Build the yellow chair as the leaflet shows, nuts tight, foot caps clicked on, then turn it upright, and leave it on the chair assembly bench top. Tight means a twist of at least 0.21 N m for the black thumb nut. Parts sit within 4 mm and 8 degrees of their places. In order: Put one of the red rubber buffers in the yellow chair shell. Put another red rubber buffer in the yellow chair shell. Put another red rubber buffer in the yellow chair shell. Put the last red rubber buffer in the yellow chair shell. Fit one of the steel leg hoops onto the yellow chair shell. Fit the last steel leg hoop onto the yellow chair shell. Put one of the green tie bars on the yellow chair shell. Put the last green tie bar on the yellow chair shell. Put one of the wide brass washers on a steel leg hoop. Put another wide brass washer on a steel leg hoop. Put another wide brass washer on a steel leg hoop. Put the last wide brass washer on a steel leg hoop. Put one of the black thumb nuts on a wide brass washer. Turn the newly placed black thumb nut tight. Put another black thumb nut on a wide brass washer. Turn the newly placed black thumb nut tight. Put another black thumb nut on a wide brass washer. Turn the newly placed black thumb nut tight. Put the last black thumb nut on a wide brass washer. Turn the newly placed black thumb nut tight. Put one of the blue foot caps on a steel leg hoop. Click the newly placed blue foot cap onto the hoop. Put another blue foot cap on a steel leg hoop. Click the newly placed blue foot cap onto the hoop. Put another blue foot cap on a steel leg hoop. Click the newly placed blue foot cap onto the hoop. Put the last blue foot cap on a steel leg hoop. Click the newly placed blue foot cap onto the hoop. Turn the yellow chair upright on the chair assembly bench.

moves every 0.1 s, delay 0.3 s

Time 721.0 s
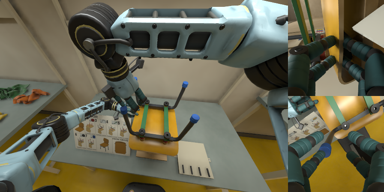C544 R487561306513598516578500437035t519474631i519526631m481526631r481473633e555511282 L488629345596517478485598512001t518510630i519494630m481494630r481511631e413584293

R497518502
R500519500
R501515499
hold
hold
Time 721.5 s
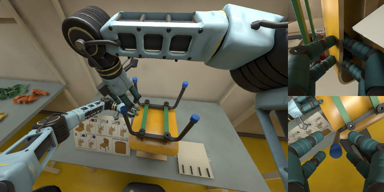C544 R483563309514598516578499437035t519474631i519526631m481526631r481474632e551513283 L488629345596517478485598512001t518510630i519494630m481494630r481511631e413585293

Rt500506500i500494500m500494500r500506500
Rt500511500i500489500m500490500
Rt500505500i500495500m500495500r500506500 Lt500474484i500534474m500535473r500461469
Rt500505500i500495500m500495500r500506500
Rt500502499i500497499m500496499r500504499
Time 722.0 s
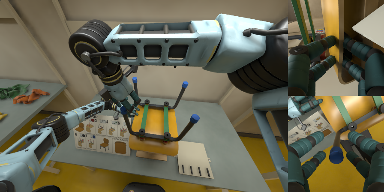C544 R483567309513598516578500437032t519476631i519525631m481524631r481475632e551514284 L488629345596517478485598512001t518510630i519494630m481494630r481511631e413585293

Rt500508497i500488496m500487495r500512495
Rt500512495i500481492m500478491r500521491
R501496498t500512495i500482491m500477490r500522490
R501493498t500506497i500490495m500479491r500519491
Rt500493504i500511505m500497500r500502500
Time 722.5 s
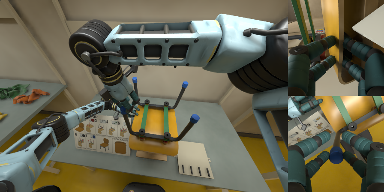C544 R483567309513598516578500437012t519486630i519514630m481519631r481482631e551514284 L488629345596517478485598512001t518510630i519493630m481494630r481511631e413585293

Ri500511505r500503500
R501495498t500494503m500496500r500504500
R501497498m500494500r500506500
Rm500494499r500506499
Rm500493498r500507498
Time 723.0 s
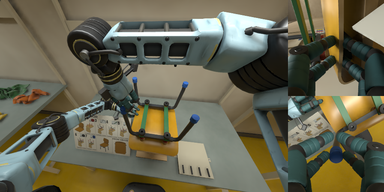C544 R483566309513598516578500437003t519489629i519508628m481519632r481481631e551513283 L488629345596517478485598512001t518510630i519493630m481494630r481511630e413584292

R501498498r500508497
R501496498m500492497
Rr500509497
R501496498m500491497
Rm500493497r500508497
hold
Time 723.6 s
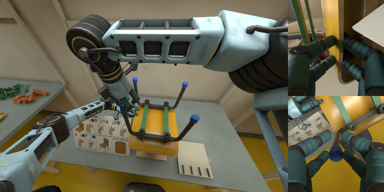C544 R483565309513598516578500437013t519485631i519515631m481518633r481482632e551513283 L488629345596517478485598512001t518510630i519493630m481494630r481511630e413584292

Rr500503499
Rm500498499
Rt500494500i500506500m500504500r500496500
Rt500488500i500512500m500513500r500488500
Rm500514501r500485500
Rr500488501
Rr500494501
